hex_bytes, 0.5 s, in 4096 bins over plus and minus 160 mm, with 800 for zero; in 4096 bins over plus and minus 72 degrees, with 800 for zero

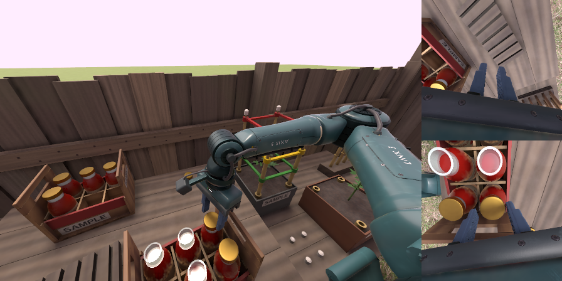R 5 362 225, -11 99 -8, -63 -1 78, 51. L -430 284 128, 0 100 0, -34 0 -94, 20. Base. Camera 565, 0 50 87, 100 0 0

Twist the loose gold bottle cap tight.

7FE7F780387B7AF345D1C800800800800800800D25800800800
